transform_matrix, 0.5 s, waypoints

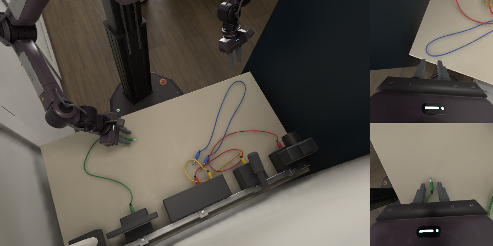R 345 -298 33, 31 39 -87, 78 -62 0, 30. L 365 235 105, 50 0 -86, 0 -100 0, 30. Base. Camera 685 -377 975, -25 29 -92, 62 78 8
right matrix: 0.542 0.781 0.312 0.345 0.676 -0.625 0.391 -0.298 0.500 -0.001 -0.866 0.033; gripper: 0.030
left matrix: 0.864 0.003 0.504 0.365 0.000 -1.000 0.005 0.235 0.504 -0.004 -0.864 0.105; gripper: 0.030
base: 0.000 0.000 0.000

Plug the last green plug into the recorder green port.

right matrix: 0.542 0.781 0.312 0.344 0.677 -0.625 0.389 -0.298 0.499 0.000 -0.867 0.018
left matrix: 0.864 0.003 0.504 0.365 0.001 -1.000 0.005 0.235 0.504 -0.004 -0.864 0.105
